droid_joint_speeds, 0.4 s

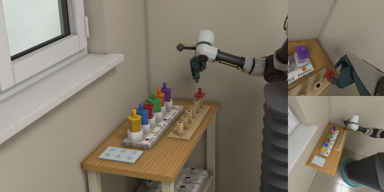R joints 9 39 105 4 -101 72, 413 -509 155, 0 0 -100, 30 -96 0, 16, tips 15 25 125, 15 69 126, 6 43 73, -10 40 66, -21 39 59. Torso joints 393. Base. Camera 302 1498 809, 16 -93 -34, -99 -16 -5

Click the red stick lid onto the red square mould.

[-0.22, 0.13, -0.01, 0.11, 0.18, 0.17, 0.83, 0.000, 0.000, 0.000, 0.000, 0.000, 0.000, 0.000, 0.000, 0.000, 0.000, 0.000, 0.000, 0.000, 0.000, 0.000, 0.000, 0.000, 0.000, 0.000]
